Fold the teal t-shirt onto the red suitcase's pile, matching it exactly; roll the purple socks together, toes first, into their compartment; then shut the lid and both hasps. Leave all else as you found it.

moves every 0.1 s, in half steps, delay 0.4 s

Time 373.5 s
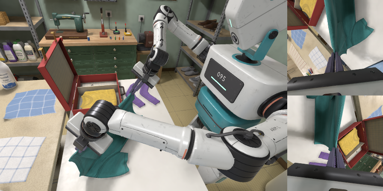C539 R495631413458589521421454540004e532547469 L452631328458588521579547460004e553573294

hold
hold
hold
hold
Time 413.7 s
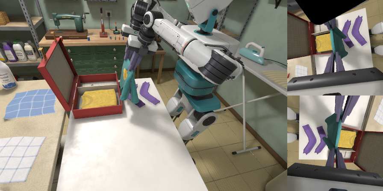C539 R485603452475597493407474475007e514540531 L493602423469593519593526525007e559555353

R469486499498502508500 L468486497498502508500
R469486499498502508500 L468486497498502508500
R469486499498502508500 L467486498498502508500
R469486499499502510500 L467488498499502510500
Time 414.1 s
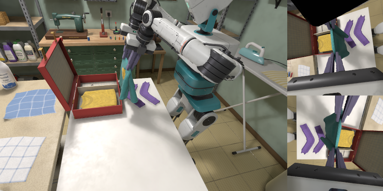C539 R482601452472596493407471476007e514540531 L490601423466592518593529524007e559555353

R467488498499502510500 L467488498499502510500
R467490498498500508500 L467490498498500508500
R467492498498500508500e502496499 L466490497498500508500
R467492498498502508500 L467492498499502510500
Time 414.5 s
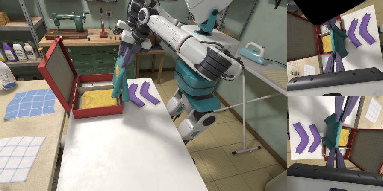C539 R475598452466594492409465478007e514540531 L482598422461591517591535522007e557554356

R468494497499502510500 L466494497499500510500
R466496497499500510500 L464496498498500508500
R464498498498500508500 L464498498498500508500
R464500498498500508500 L464500498499500510500
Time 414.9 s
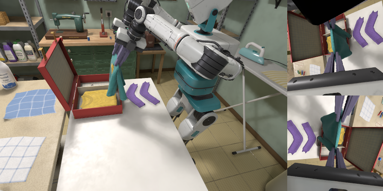C539 R468596452460591491411459479007e514540531 L475595422456588516589541521007e555554357

R466500497497500511500 L466500497499500510500
R466498497497500511500 L466498497499500510500
R464500498499500510500 L464498498497500511500
R463500496498500508500e499502494 L464500498496500509500
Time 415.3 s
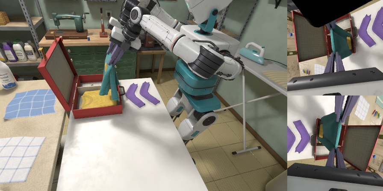C539 R460595451455588490414453480007e513540530 L467595421450585515586547520007e553555359

R461500497498500508500 L461500497498500508500
R463500496497500511500 L463500496499500510500
R463500496497500511500 L463502496499500510500
R463500496499500510500 L463502496499500510500
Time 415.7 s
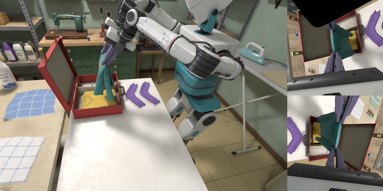C539 R452596450448585489417447481007e512542529 L459595420444582514582553519007e551556361

R461500497499500510500 L460500495497500511500
R461502497498500508500 L460500495497500511500
R461502497496500509500 L461500497499500510500e489502513
R459500496497500511500 L460502495499500510500e488498516
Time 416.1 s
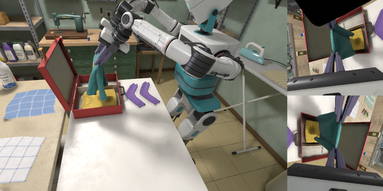C539 R444595449442581487421441482007e511543528 L451595419439578513579559518007e549558363

R460502495499500510500 L460500495499500510500e491504512
R460502495499500510500 L461502497499500510500e486508515
R460502495497500511500 L460504495497500511500e484510516
R459502496497500511500 L459504496497500511500
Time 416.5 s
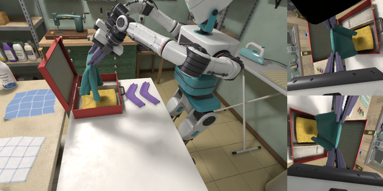C539 R435596449437577486425436483007e510546526 L442595418434574512575564517007e546559366

R459504496499500510500e496510489 L459504496499500510500
R458506494499498510500e495510487 L459504493499498510500
R458504494497500511500e495512487 L459504493497500511500
R459504496497500511500 L458504494497500511500
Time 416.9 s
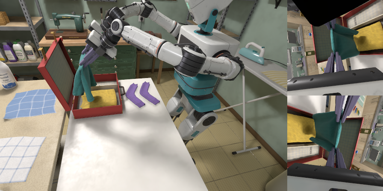C539 R427596447432572485430430484007e509548524 L433596418428569510570570516007e544560369

R458506494497500511500 L456504495499500510500
R458506494497500511500 L456506495499500510500
R458508494499500510500 L458508494497500511500
R456506495499500510500 L457506493497500511500
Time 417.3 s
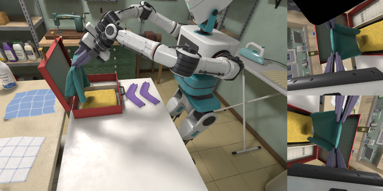C539 R417598446427566484435425485007e507551521 L424597416424564509564575515007e541563372

R458506494497500511500 L459506493499500510500
R475504496 L473504497
L491502501499498503500
R500498500
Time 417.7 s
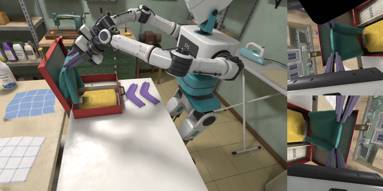C539 R408599445422561483441420486007e506555517 L415598415419558508559580513007e538567377

L502498499
hold
hold
hold
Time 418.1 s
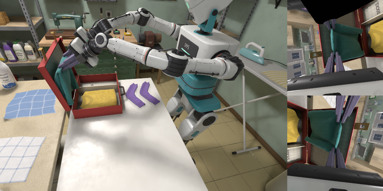C539 R403600444420557482444418487007e505559515 L410599415417555507556582513007e535569382

hold
hold
hold
hold
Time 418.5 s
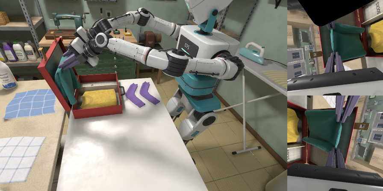C539 R403600444420557482444418487007e505559515 L410599414417555507556582513007e535569381

hold
hold
hold
hold
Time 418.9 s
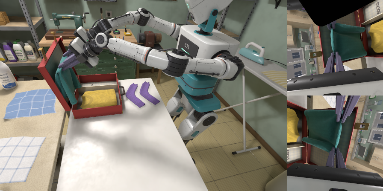C539 R403600444420557482444418487007e505559515 L410599414417555507556582513007e535569381

hold
hold
hold
hold
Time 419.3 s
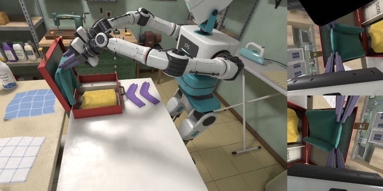C539 R403600444420557482444418487007e505559515 L410599414417555507556582513007e535569381

hold
hold
hold
hold
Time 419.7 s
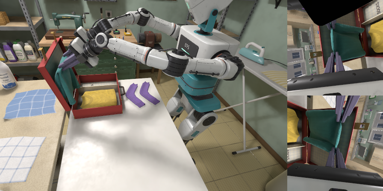C539 R403600444420557482444418487007e505559515 L410599414417555507556582513007e535569381

R503514501 L503514501
R505528501 L503528501
R505534501 L505534501
R505530501e499500503 L507528500
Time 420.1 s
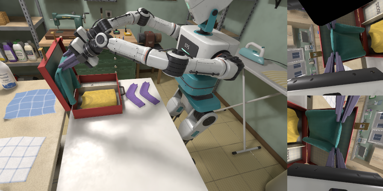C539 R403600444420557482444418487007e505559515 L410599414417555507556582513007e535569381

R508526502 L510526501500502500500
R511522503 L511524503
R513522502 L511522503
R514518504 L514518504
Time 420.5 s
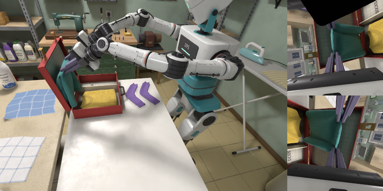C539 R404606445420557482444418487007e504560516 L411605415417555507556582513007e536571380

R516516504 L517516502
R519514505 L519516505
R524516505501500497500 L522516506
R526516506 L526516506501500497500
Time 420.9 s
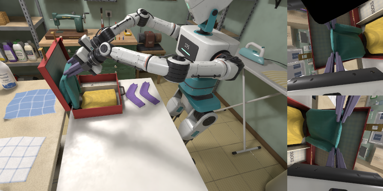C539 R407611445420557482444418487007e504560517 L413610415417555508556582513007e537573377

R531516505501500497500 L533516506501500495500
R534518508501500495500 L536516507501500495500
R537518509500500493500 L534518508501500495500
R536518507500500493500 L533520506500500493500
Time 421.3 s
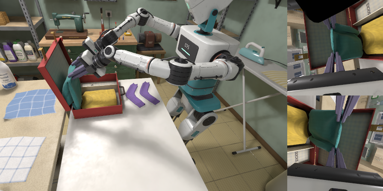C539 R411614446421558482444419487007e504560520 L418613416417555508556582513007e538573373

R532520507501500495500 L534520508500500493500
R532522507501500495500e502492508 L532522507501500495500
R532524507502500492500 L530524508501500495500
R530526508502500492500 L532526507502500492500
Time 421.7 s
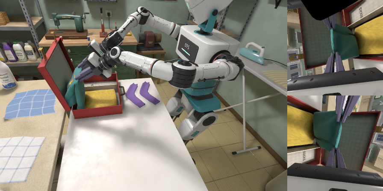C539 R419618448423561482441421487007e504559524 L425617418419559508559579514007e541573369

R530528508502500492500 L532528507501500490500
R529530506502500492500 L530528508501500490500
R531530505501500490500 L529530506501500490500
R529530506501500490500 L528530505502500492500
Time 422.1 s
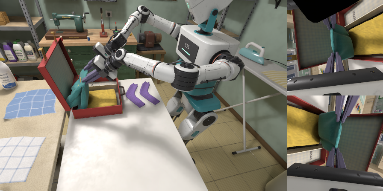C539 R426623449426565483437424485007e505558527 L433622420422562509563577514007e542574366

R516518504501500495500 L518520503501500495500
hold
hold
hold
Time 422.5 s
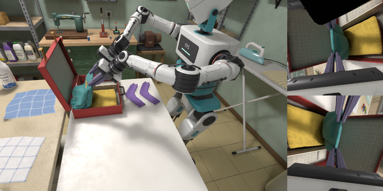C539 R432629451430570484432428485007e504559529 L439629421427567510568572515007e543575364

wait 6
R510510501501500497500 L508510502501500497500
R519520505501500495500 L518520503501500495500e504496495
R522524506502500492500 L523524503502500492500
R522524506502500492500 L522522506502500492500
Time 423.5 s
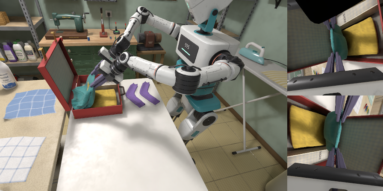C539 R434631451431571484431429484007e504559529 L441630421428569510569571516007e544575363

R521524504502500492500e500500500 L522524506502500492500
R521524504502500492500e501498497 L521524504502500492500
R523522503502500492500 L521522504502500492500
R521520504502500492500 L521522504500500493500
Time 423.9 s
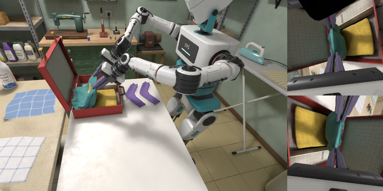C539 R437634452434573485428432483007e504560530 L444633422430571511572568516007e544575363

R519520505502500492500 L521522504500500493500
R519522505500500493500 L518522503502500492500
R521522504500500493500 L518520503502500492500
R518520503502500492500 L518520503500500493500
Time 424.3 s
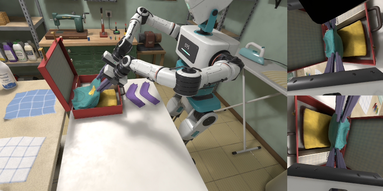C539 R441639453438577486425437482007e504560530 L448639423435575512575563517007e544577362

R518518503502500492500 L521520504500500493500
R518518503500500493500 L519518505502500492500
R519518505501500495500 L518518503503500494500
R519518505501500495500 L518518503501500495500
